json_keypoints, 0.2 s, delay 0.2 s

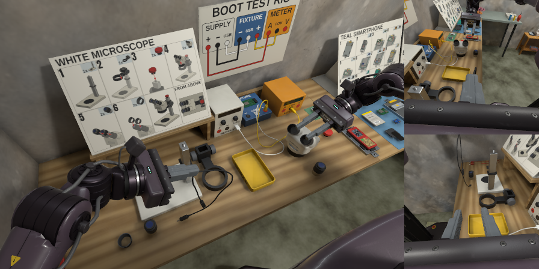R 424 -251 238, -3 91 -41, 100 3 0, 34. L 381 130 323, 5 -91 -42, -100 -6 1, 0. Base. Camera 129 204 762, 60 -24 -77, -38 -92 -1
{"right": {"points": [427.8, -360.8, 286.6, 397.2, -252.2, 237.6, 451.6, -250.5, 237.6]}, "left": {"points": [375.3, 238.5, 372.5, 371.3, 128.9, 322.7, 391.2, 130.1, 322.6]}, "base": [0.0, 0.0, 0.000]}

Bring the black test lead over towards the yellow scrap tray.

{"right": {"points": [427.9, -360.7, 286.6, 397.3, -252.1, 237.6, 451.6, -250.4, 237.5]}, "left": {"points": [352.1, 222.9, 307.3, 346.1, 120.4, 244.4, 366.1, 121.2, 244.3]}, "base": [0.0, -0.2, 0.000]}
